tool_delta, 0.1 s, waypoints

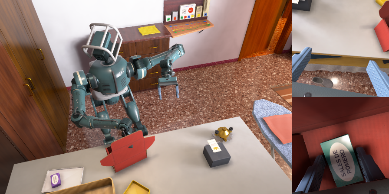R -126 1021 664, 10 98 -18, -89 0 -46, 55. L 105 826 925, 6 70 -71, -100 -1 -9, 95. Base. Camera 1836, -3 66 75, 100 5 0

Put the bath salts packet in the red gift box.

R499500502500500499509 L499500500500500500500 B499500500
